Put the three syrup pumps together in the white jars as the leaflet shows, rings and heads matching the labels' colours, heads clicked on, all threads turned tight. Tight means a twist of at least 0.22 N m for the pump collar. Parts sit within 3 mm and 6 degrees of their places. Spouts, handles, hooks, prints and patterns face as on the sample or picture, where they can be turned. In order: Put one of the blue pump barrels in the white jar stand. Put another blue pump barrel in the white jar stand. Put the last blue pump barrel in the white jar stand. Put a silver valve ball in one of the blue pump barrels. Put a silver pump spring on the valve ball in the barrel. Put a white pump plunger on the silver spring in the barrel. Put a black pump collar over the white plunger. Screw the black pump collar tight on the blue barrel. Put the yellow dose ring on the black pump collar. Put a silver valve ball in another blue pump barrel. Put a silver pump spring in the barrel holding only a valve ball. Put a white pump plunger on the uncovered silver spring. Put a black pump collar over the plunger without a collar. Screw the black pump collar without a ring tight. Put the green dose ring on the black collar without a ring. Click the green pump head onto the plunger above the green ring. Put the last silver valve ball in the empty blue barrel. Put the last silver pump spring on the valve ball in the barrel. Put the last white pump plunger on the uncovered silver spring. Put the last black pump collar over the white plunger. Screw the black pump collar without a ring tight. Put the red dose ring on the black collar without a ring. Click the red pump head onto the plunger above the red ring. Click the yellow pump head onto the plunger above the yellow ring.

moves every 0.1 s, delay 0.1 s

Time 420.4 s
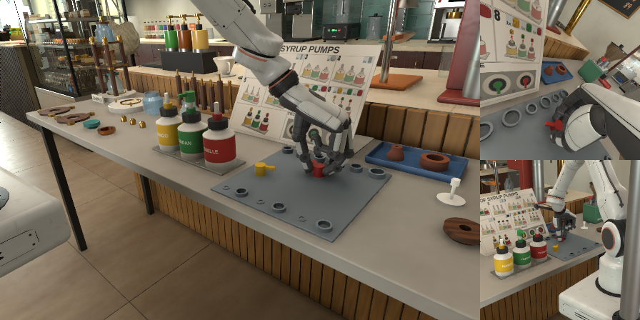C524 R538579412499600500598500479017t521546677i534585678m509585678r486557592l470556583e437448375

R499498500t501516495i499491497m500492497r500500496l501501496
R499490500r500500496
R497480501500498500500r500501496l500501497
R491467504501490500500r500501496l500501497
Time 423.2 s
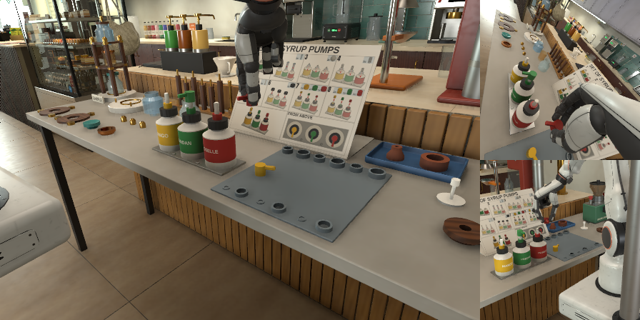C524 R500539427502600500488501599016t521547677i535584678m509585678r486560580l469559572e420434359

R463489514500475502500
R461492515500481502500
R471499511499490502500t502516495i498491497r499501499
R483504506499497502500
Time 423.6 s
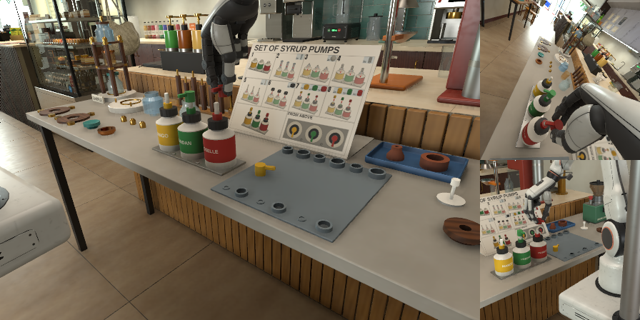C524 R485535433502600500455501589016t521547677i535584678m509585678r486560580l469559572e418434361

R492505502
R497501500
hold
hold
R499500499
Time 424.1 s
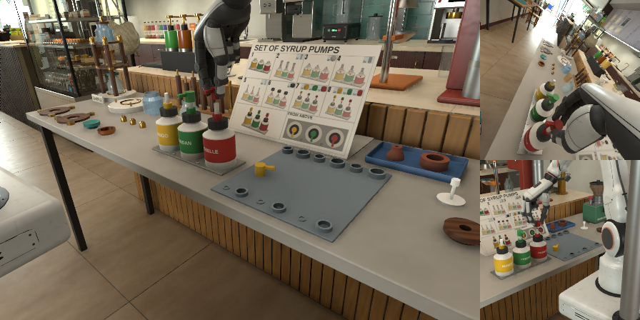C524 R482537434500600499454501589016t521547676i534584678m509585678r485561579l469560572e417434362

R499502499
R499504499501500500500
R498504500
R498504500
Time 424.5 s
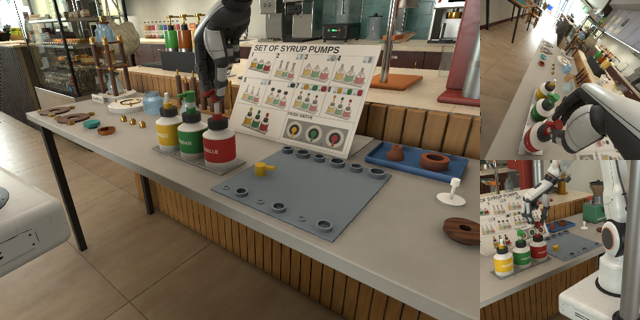C524 R481538434500600500454500589016t521547676i534584678m509585678r485561579l469559572e417434362

R499504500
R499505499
R499505499
R500504499
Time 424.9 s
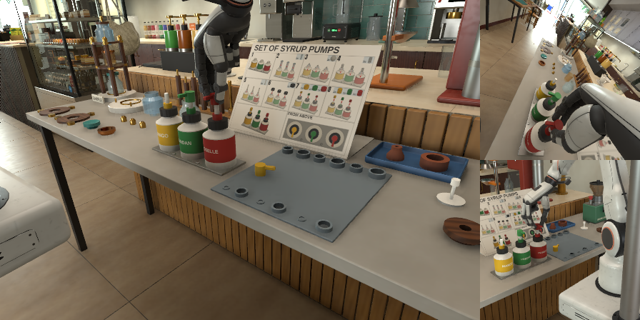C524 R481540434500600500454500589016t521547676i534584678m509585678r485561579l469560572e418434362

R500505499
R500506499
R500499500
R499499499
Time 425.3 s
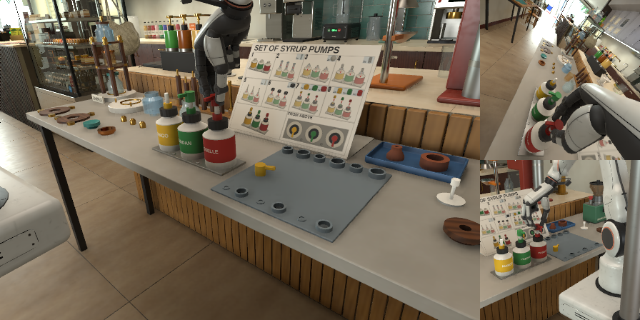C524 R481541434500600500454499589016t521547676i534584678m509585678r485561579l469560572e418434363

R499500499
hold
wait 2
Rt503517495m499492496
Rt504529490i496485495m499486494r500500501l501499501
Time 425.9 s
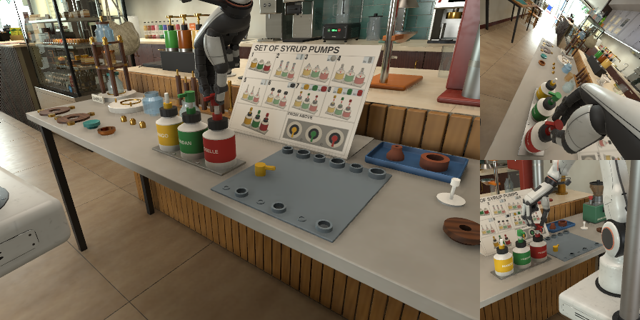C524 R481541434500600500454500589016t521547676i534584678m509585678r485561579l469560572e418434363

Rt506543482i495478491m499480490
R500502499t506544481i496477491m499480490
R500504499r500501499
R499506499l500501500
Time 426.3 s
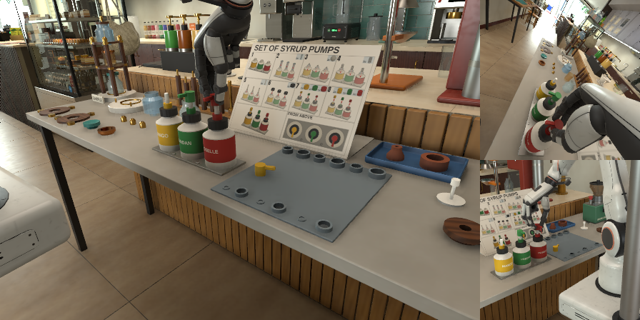C524 R481541434500600500454500589014t522548676i535584678m509584677r485560580l469559573e418434363

R499508499
R499510499
R500511499
R499512499
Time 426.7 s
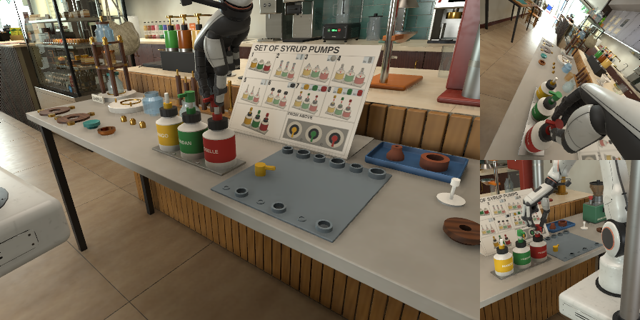C524 R481542434500600501454499589013t523549676i535584678m508584677r486561580l468560573e419434363

R499512499
R499513499
R500500500500500500500
hold
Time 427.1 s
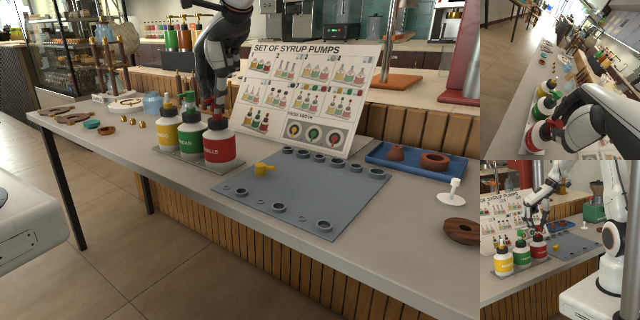C524 R481543434500600501454499589013t523549676i536584678m508584677r486561580l468560573e419434363

R499501500
hold
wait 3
R499501499500499500500
R500501499500497500500
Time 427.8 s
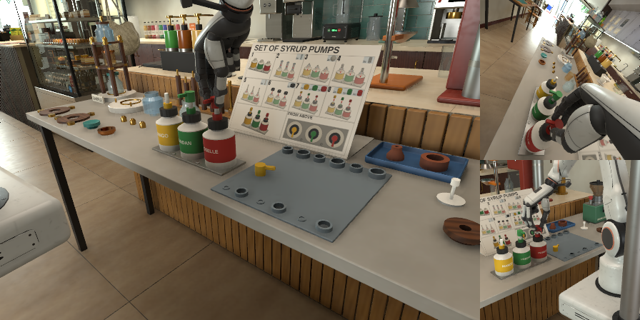C524 R481542434500600501454499589013t523549676i536584678m508584677r486561580l468560573e419434363

R500501499500496500500
R500501499499495500500
R500501499499495500500
R500501499500497500500t502532487i495483494m499485493
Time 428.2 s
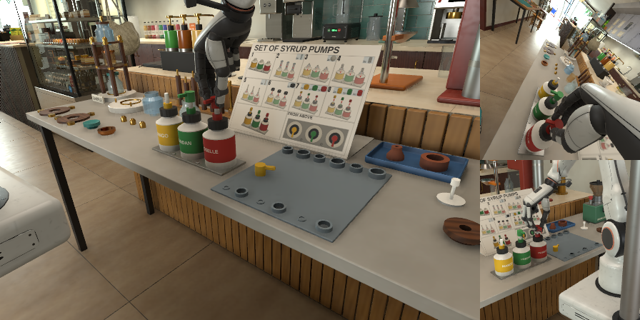C524 R482542434500600500450500586013t523549676i536584678m508584677r486561580l468560573e420435364

R500501499500498500500t500511497i498494498m500495498
Rt500499500i501500500m500501500
Rt500499500i501501500
Rt500499500i500501500m500502500
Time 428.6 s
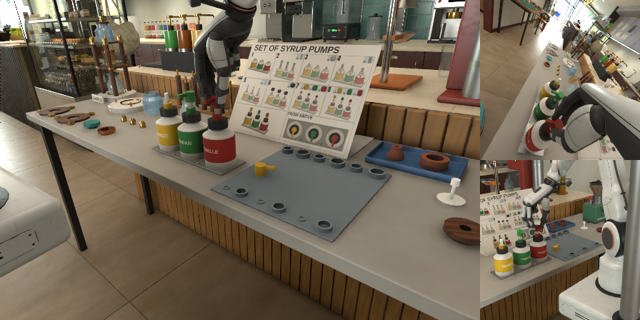C524 R482542434500600500447500585016t523548676i536585678m508585677r486561580l468560573e421436364

Rt500499500i499502500m500502500
Rt499495499i499506499m500506500r500499502l500499502
Rt499493500i499508499m501508500r500500505l500500504
R499499499t499495500i499506499r500497508l501498505
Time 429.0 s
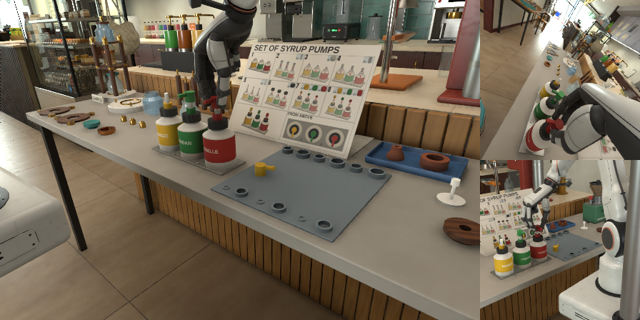C524 R482543434500600500447500585022t523545676i535588678m508588677r486561580l468559573e421436364

Ri499502500m501502500r500499504l502497508
R499497499t499499500i499501500m500501500r500496506l502497505
R499490499i499500501r500498505l501498504
R500481499l500500503
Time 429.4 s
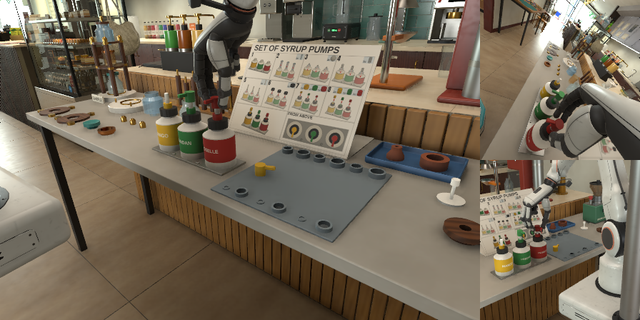C524 R482543434500600500447500585032t522540676i534594677m509594677r486559587l469556580e421436364

R503472497500501500500r500500503
R507469493500502500500r500501502
R516479485500505500500l501500501
R525494478500508501500
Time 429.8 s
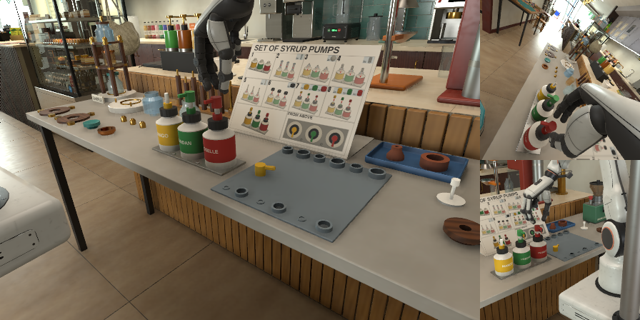C524 R483534433500600500448500585033t522539676i533594678m509595677r486557593l469556584e418434362

R530512475500513501500
R529525476500516500500
R524534479499518499500
R519538483499518499500
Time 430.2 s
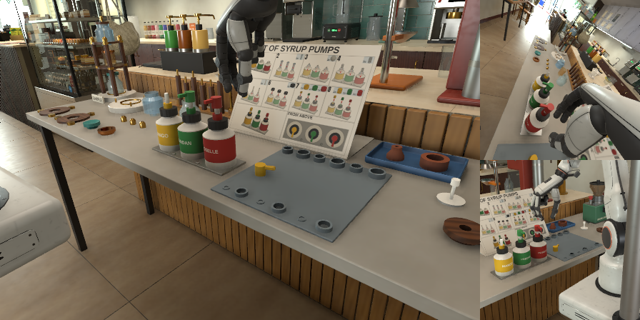C524 R494534425499600501461499592033t522539676i533594678m509595677r486557594l470556585e423436359

R515542486500518499500
R512547488500517499500
R508548492500514498500
R505546495500510498500
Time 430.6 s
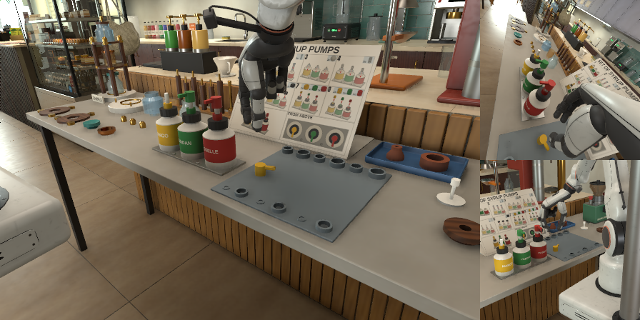C524 R503551418498600500487500599033t522539676i533594678m509595677r486557594l470556585e428438358

R502537497500506498500
R500525498
R499511499
hold
